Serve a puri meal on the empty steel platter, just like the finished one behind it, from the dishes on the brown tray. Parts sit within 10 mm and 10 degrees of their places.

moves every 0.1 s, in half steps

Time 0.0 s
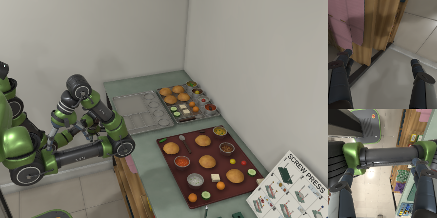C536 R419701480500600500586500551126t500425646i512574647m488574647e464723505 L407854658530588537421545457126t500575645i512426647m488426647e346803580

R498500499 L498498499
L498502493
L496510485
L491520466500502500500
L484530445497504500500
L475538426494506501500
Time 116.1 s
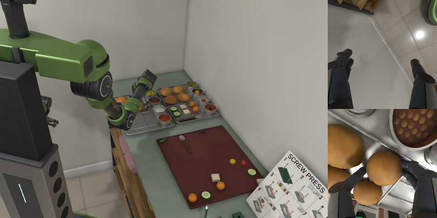C536 R474775644500600500582500442074t500455645i512546647m488546647e459729553 L339810619503593537466536413126t500575645i512426647m488426647e334744527

R498490499t500496500i500504500m500505500
R500478497i500502500
R500462497i500499500m500504500
R500448497t500498500i500499500m500499500
R500440497t500498500m500499500
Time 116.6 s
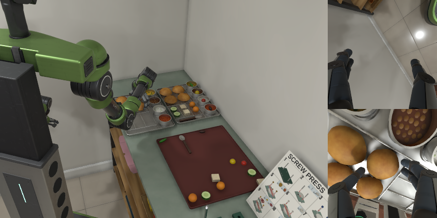C536 R474770644500600500582500442081t500451645i512549647m488551647e459729553 L339809619503593537466536413126t500575645i512426647m488426647e334744527

R501454498
hold
hold
R498496499
hold
Ri500501500
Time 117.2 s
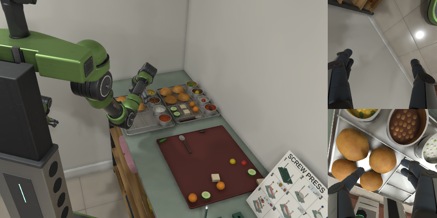C536 R474764644500600500582500442082t500450645i512549647m488550647e460728555 L339810619503593537466536413126t500575645i512426647m488426647e334744527

hold
R501496496t500504500i500496500m500496500
R506486489t500512500i500489500m500489500
R513474480500504500500t500512500i500489500m500489500
R527468458500512500500t500512500i500488500m500489500
R542466434500518500500t500505500i500495500m500495500
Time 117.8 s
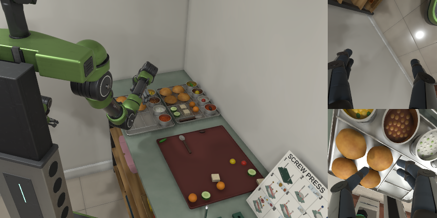C536 R476761641500600500580500440059t500462645i512538647m488539647e460729553 L339810619503593537466536413126t500575645i512426647m488426647e334744527

R558474413500524500500t500505500i500495500m500495500
R569480399500528500500t500501500i500499500m500499500
R572490391498530499500t500503500i500498500m500498500
R574496388498530499500t500501500i500497500m500497500
R574498388498530499500t500502499i500498499m500498499
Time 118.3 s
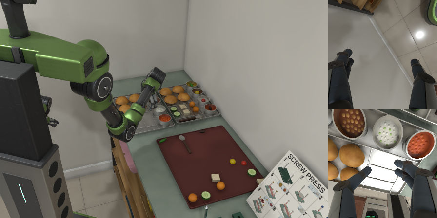C536 R490757620500600500567500425051t500467646i512534647m488535647e462736539 L339809619503593537466536413126t500575645i512426647m488426647e334744527

R574498388500530500500t500501500i500498500m500497500
R574498388500530500500
R574500388498530499500t500499500m500499500
R574500388497532500500
R573500390497532500500
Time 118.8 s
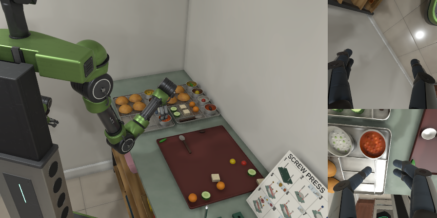C536 R507757596500600500548500412048t500467645i512532647m488532647e461740525 L339809619503593537466536413126t500575645i512426647m488426647e334744528

R573498390498530499500
R573498390498530499500
R574498388498530499500
R574498388500532500500
R574498388498530499500
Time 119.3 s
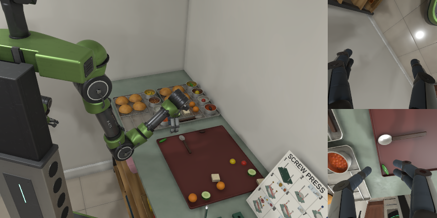C536 R523757573499600500526500403048t500467645i512532647m488532647e462741517 L339809619503593537466536413126t500575645i512426647m488426647e334744528

R573498390498530499500
R573498390498530499500
R573498390498530499500
R574498388498532499500
R573500387498532499500
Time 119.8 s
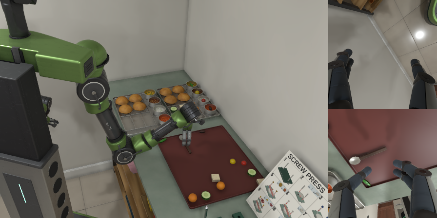C536 R539757549499600500503500400048t500467645i512532647m488532647e466741511 L339809619503593537466536413126t500575645i512426647m488426647e334744528

R574500388498532499500
R573498390498530499500
R573500390498530499500
R573502390498530499500
R572506389500530500500
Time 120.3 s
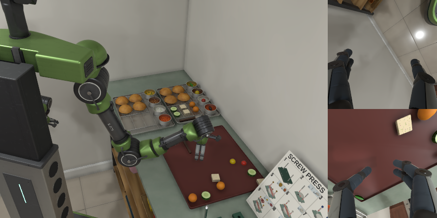C536 R556758525499600500480500402048t500467645i512532647m488532647e474738506 L339809619503593537466536413126t500575645i512426647m488426647e334744528

R572508389501530498500
R572510389500530497500
R572510391498530499500
R563508403498528499500
R551504419498522499500
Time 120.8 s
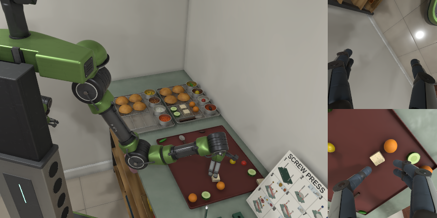C536 R572760502499600500459500409048t500467645i512532647m488532647e485733498 L339809619503593537466536413126t500575645i512426647m488426647e334744528

R536500442498516499500
R522498461498510499500
R510498480
hold
hold
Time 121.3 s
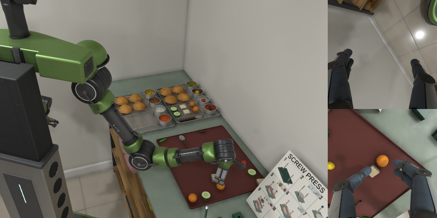C536 R577760494500600500452500412048t500467645i512532647m488532647e489731495 L339809619502593537466536413126t500575645i512426647m488426647e334744528

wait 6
R496498499
hold
hold
hold
R496508499501502498500
R496522499
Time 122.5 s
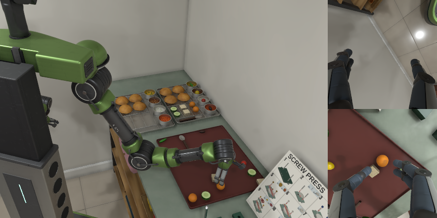C536 R577761494500600500451500413048t500467645i512532647m488532647e488731495 L339809619502593537466536413126t500575645i512426647m488426647e334744528

R496540499
R496550499
R496552499
R497544498
R498532499
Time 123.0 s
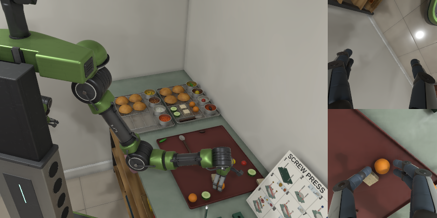C536 R576772494500600500451500413048t500467645i512532647m488532647e485733496 L339809619502593537466536413126t500575645i512426647m488426647e334744528

R498518499
hold
R498502499
hold
hold
hold
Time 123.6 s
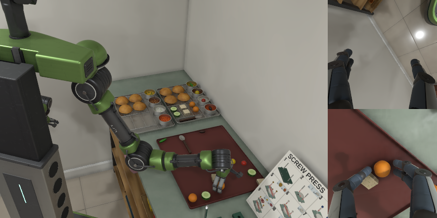C536 R577774494500600500451500413048t500467645i512532647m488532647e485733496 L339809619502593537466536413126t500575645i512426647m488426647e334744528

Rt500504500i500495500m500496500
Rm500495500
Rt500505500i500494500m500495500
Rt500504500i500494500m500495500
Rt500504500i500494500m500495500
Rt500504500i500494500m500495500
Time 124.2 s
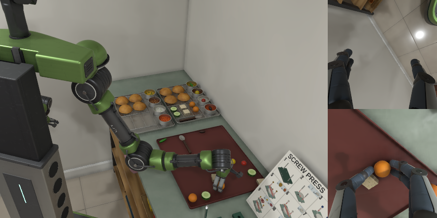C536 R577774494500600500451500413035t500473645i512524647m488525647e485733496 L339809619502593537466536413126t500575645i512426647m488426647e334744528

Rt500501500i500498500m500495500
Rt500499500i500500499m500495500
Rt500501500i500497499m500499500
Rt500503499
R498496499
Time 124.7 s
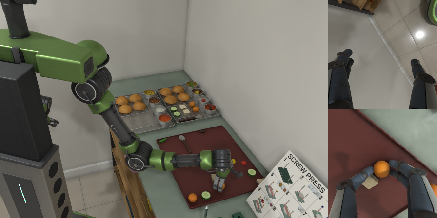C536 R577774494500600500451500413032t500473645i512522647m488522647e485733496 L339809619502593537466536413126t500575645i512426647m488426647e334744528

R498488499
R497476500
R494456505t500502500m500499499
R486438515
R469426537500496500500
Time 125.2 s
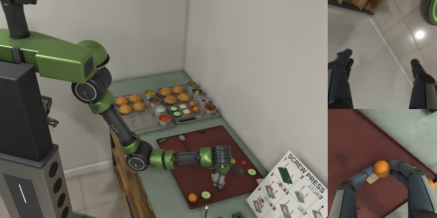C536 R576767495500600500451500413032t500473645i512522647m488522646e485733496 L339809619502593537466536413126t500575645i512426647m488426647e334744528

R453426562502494501500
R438440586502492501500
R429458597502490501500
R424476603500490500500
R422488607500490500500
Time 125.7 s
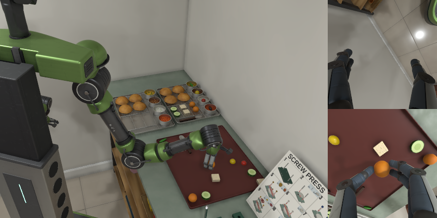C536 R564756512501600500456500410032t500473645i512522647m488522646e478737502 L339809619502593537466536413126t500575645i512426647m488426647e334744528

R422496607502490501500
R422498607502490501500
R424498608502490501500
R424498608500490500500
R422498607500490500500
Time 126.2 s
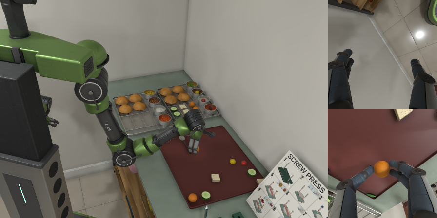C536 R548756536500600500463500407032t500473645i512522647m488522646e466741509 L339809619502593537466536413126t500575645i512426647m488426647e334744528

R422498607502490501500
R422498607502490501500
R422498609502490501500
R424498608502490501500
R424498608503490500500
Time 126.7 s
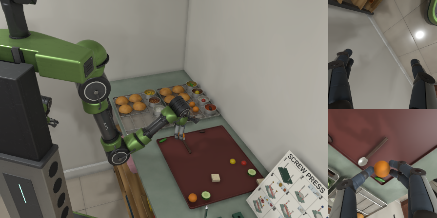C536 R531755560500600500470500405032t500473645i512522647m488522646e458742512 L339809619502593537466536413126t500575645i512426647m488426647e334744528

R422498607503490500500
R422498607501490498500
R422498607500490500500
R424498608502490501500
R424502608502490501500
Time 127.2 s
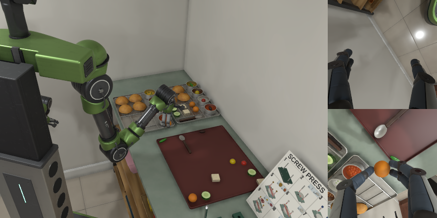C536 R515755584500600500477500403032t500473645i512522647m488522646e455742517 L339809619502593537466536413126t500575645i512426647m488426647e334744528

R425508606502488501500
R425514606502488501500
R425518606502490501500
R425520606503490500500
R426522602501490498500
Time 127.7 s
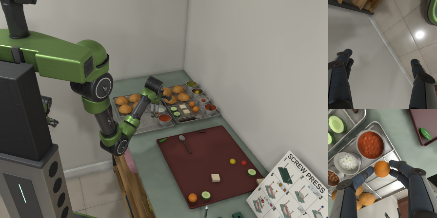C536 R498759607500600500485500401032t500473645i512522647m488522646e454741525 L339810619502593537466536413126t500575645i512426647m488426647e334744528

R434516591501492498500
R445510576502494501500
R461504555502496501500
R473502535502496501500
hold
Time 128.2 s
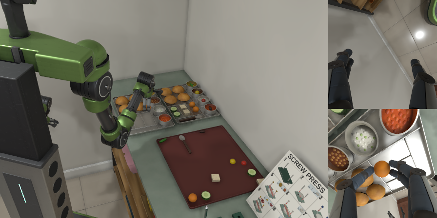C536 R488761623500600500490500400032t500473645i512522647m488522646e454739533 L339810619503593537466536413126t500575645i512426647m488426647e334744528

R494498505
hold
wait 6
R502500497
hold
hold
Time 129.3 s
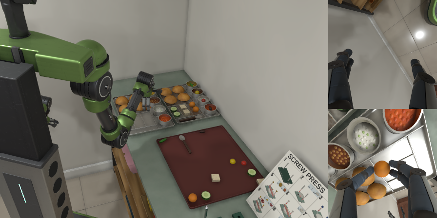C536 R487762624500600500491500400032t500473645i512522647m488522646e454739533 L339810619503593537466536413126t500575645i512426647m488426647e334744528

R500498497
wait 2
R496516495
R495536494
R494554495
R495558496500498500500
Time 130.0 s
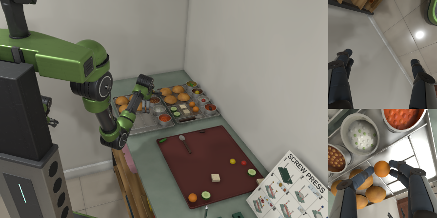C536 R487767623500600500491500400032t500473645i512522647m488522646e453740531 L339810619503593537466536413126t500575645i512426647m488426647e334744528

R497548498
R500534497
hold
hold
hold
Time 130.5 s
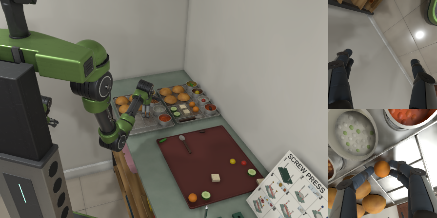C536 R486774623500600500491500400032t500473645i512522647m488522646e452740529 L339810619503593537466536413126t500575645i512426647m488426647e334744528

hold
R498500499t500501500i500498500
Rt500499500i500499500m500499500
Rt500498500i500502500m500502500
Rt500497500i500503500m500503500
R500494497
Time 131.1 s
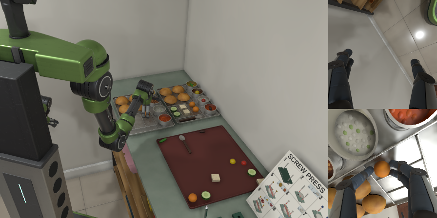C536 R486774623500600500491500400036t500471645i512524647m488524646e452740529 L339810619503593537466536413126t500575645i512426647m488426647e334744528

R500490497t500500499i500504500m500503500
R500476497t500501500
R501464498m500502500
R509442492500502500500
R523430480
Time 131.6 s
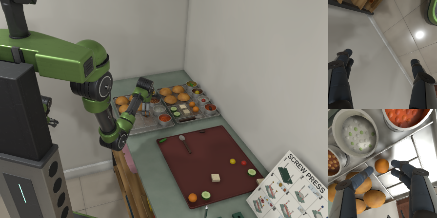C536 R487768623500600500491500400039t500471645i512528647m488527646e453740530 L339810619503593537466536413126t500575645i512426647m488426647e334744528

R550432457500504500500
R575444437500506500500
R595460421498506499500
R602476414498506499500
R603486413500506497500
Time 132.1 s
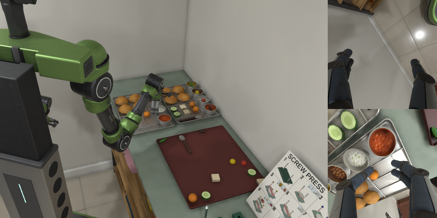C536 R502757610500600500488500401039t500471645i512528647m488527646e457740528 L339809619503593537466536413126t500575645i512426647m488426647e334744528

R603490413500508497500
R603492413500508497500
R605492411498508499500
R606490412498508499500
R606490412500508497500
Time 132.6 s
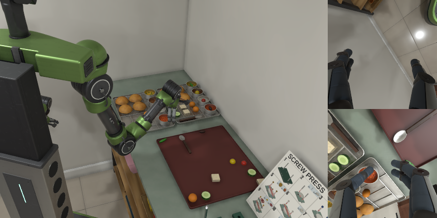C536 R525756591501600500482500402039t500471645i512528647m488527646e464740524 L339809619503593537466536413126t500575645i512426647m488426647e334744528

R605488414500508497500
R603488413498506496500
R603488413498506496500
R603488413500508497500
R603488413498508499500
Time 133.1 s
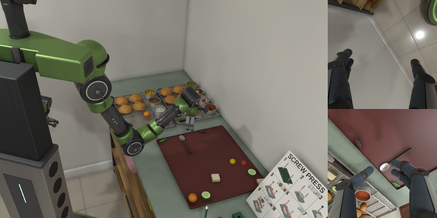C536 R549753573503600500477500403039t500471645i512528647m488527646e474737521 L339809619503593537466536413126t500575645i512426647m488426647e334744528

R603488413498508499500
R603486413500508497500
R603486413500508497500
R602486411500506497500
R603488413500506497500
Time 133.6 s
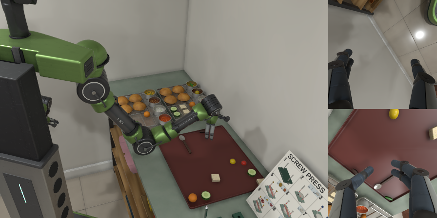C536 R572751554504600499471500404039t500471645i512528647m488527646e488731517 L339809619503593537466536413126t500575645i512426647m488426647e334744528

R603488413500506497500
R603490413498508496500
R603490413498508496500
R601490413498508496500
R601490413500508497500
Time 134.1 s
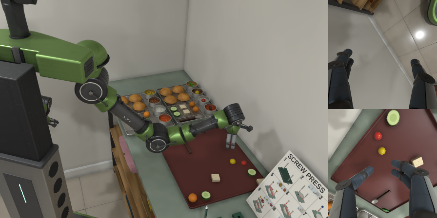C536 R595750536505600498466500406039t500471645i512528647m488527646e504720511 L339809619503593537466536413126t500575645i512426647m488426647e334744528

R599492415500508497500
R593494420500506497500
R581494429500506497500
R564494445
R546494459500504497500
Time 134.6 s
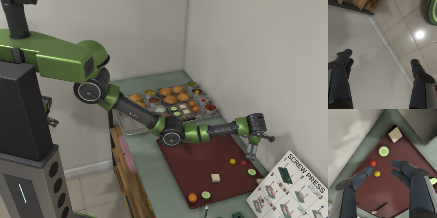C536 R614749519505600498462500408039t500471645i512528647m488527646e519704505 L339809619502593537466536413126t500575645i512426647m488426647e334744528

R525496476
hold
hold
hold
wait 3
R496496499
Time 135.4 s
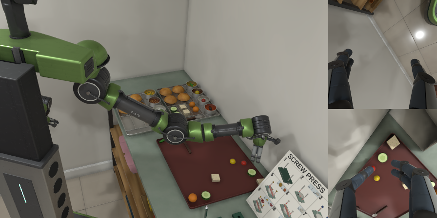C536 R618749517506600498461500408039t500471645i512528647m488527646e521700503 L339809619502593537466536413126t500575645i512426647m488426647e334744528

R494496501
hold
hold
hold
R497498498 L498500499
R497508498e502508501 L498510499e500510500
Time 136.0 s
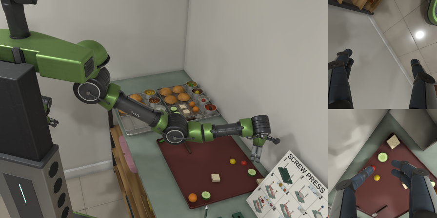C536 R618749517506600498461500408039t500471645i512528647m488527646e521701503 L339810619502593537466536413126t500575645i512426647m488426647e334744528

R497524498e502524501 L498526499e500526500
R498542499e502538501 L498544499e500542500
R498554499e502548501 L498556499e499550502
R498556499e502550501 L498558499e500552503
R498550499e502550501 L498552499e500552500
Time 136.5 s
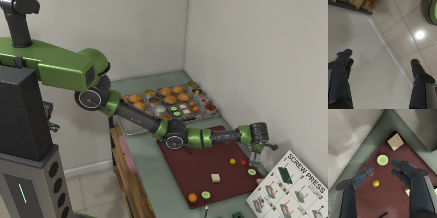C536 R618759517506600498461500408039t500471645i512528647m488527646e521709503 L339820619502593537466536413126t500575645i512426647m488426647e334752528

R497534498e502544501 L497536500e500546500
hold
hold
L498500499
hold
R497498500
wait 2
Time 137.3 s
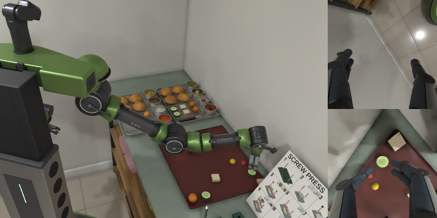C536 R618762517506600498461500408039t500471645i512528647m488527646e521715503 L339823619502593537466536413126t500575645i512426647m488426647e334758528

hold
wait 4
R497510498t500495500i500505499m500505500
R498522496
R498540496i500504500
R498550496m500502500
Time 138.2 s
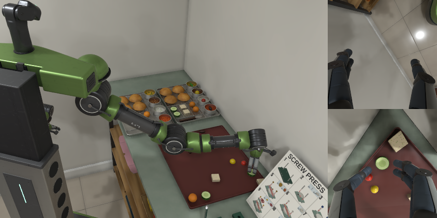C536 R618767517506600498461500408048t500467645i512532646m488532646e521715503 L339823619502593537466536413126t500575645i512426647m488426647e334758528

R497552498498500499500
R497546498
R496532499
R497520500
hold
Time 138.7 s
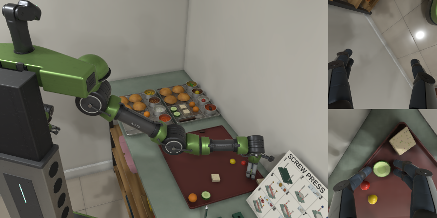C536 R618775516506600497461500408049t500467645i512533647m488532646e521715503 L339823619502593537466536413126t500575645i512426647m488426647e334758528

R498504499
hold
hold
hold
Rt500505500i500495500m500496501
hold
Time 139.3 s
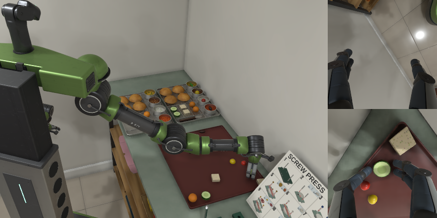C536 R618775516506600497461499408046t500469645i512531647m488532646e521715503 L339823619503593537466536413126t500575645i512426647m488426647e334758528

Rt500505500i500495500
Rt500505500i500495500m500495500
Rt500505500i500495500
Rt500505500i500495500m500495500
Rt500501500i500499500
Rt500499500m500495500
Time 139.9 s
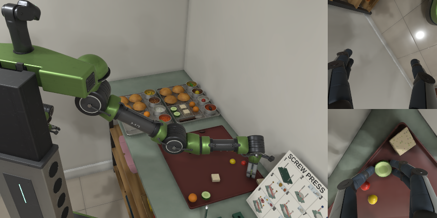C536 R618775516506600497461499408036t500474646i512526647m488528646e521714503 L339823619502593537466536413126t500575645i512426647m488426647e334758528

Rt500499500
Rm500495500
hold
Rm500496500
Rm500496500
Rt500502499i500497499m500499500
Rt500503499
hold
R497498500m500498500
R497490500
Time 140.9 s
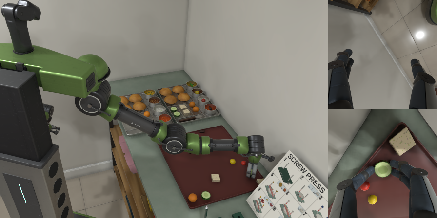C536 R618775516506600497461499408034t500474645i512525647m488527646e521715503 L339823619502593537466536413126t500575645i512426647m488426647e334758528

R493470502
R486446505500498500500
R468428516500496500500
R440420533500494500500
R414430548500490500500
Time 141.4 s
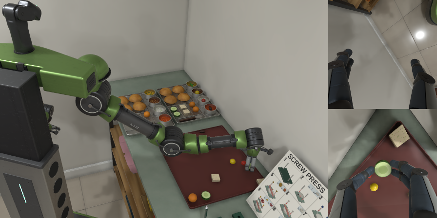C536 R613765519507600497463500407034t500474645i512525647m488526646e517720505 L339823619502593537466536413126t500575645i512426647m488426647e334758528

R395450559502488501500
R385470563502488501500
R381486568502488501500
R378494568499486502500
R378498568499486502500
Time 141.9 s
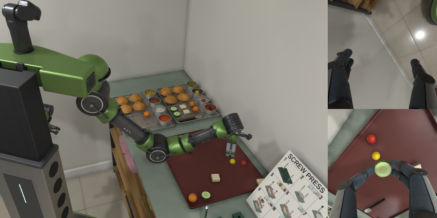C536 R590758533508600498471500404034t500474645i512525647m488526646e502736510 L339823619502593537466536413126t500575645i512426647m488426647e334758528

R380498570500486503500
R380500570500486503500
R380500570500486503500
R381500568502488501500
R381498568502488501500
